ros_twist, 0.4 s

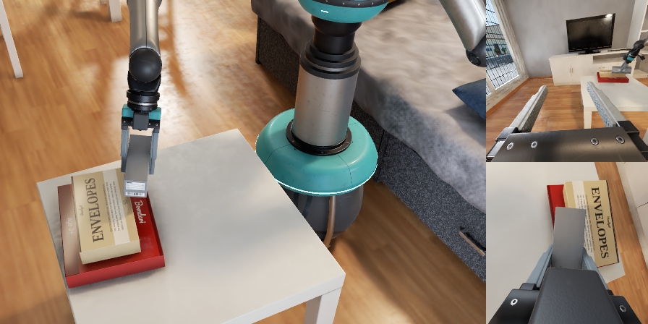R 473 -336 575, 40 2 -92, 35 -93 13, 48. L 347 415 775, 75 -65 -7, -66 -75 -1, 80. Camera 1265 128 1395, -72 -20 -67, -30 95 3

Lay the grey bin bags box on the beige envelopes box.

right_twist: {linear: {x: 0.185, y: -0.068, z: -0.006}, angular: {x: -0.14, y: -0.07, z: 0.49}}
right_gripper: {position: 0.039}
left_twist: {linear: {x: 0.000, y: 0.000, z: 0.000}, angular: {x: 0.00, y: 0.00, z: 0.00}}
left_gripper: {position: 0.080}
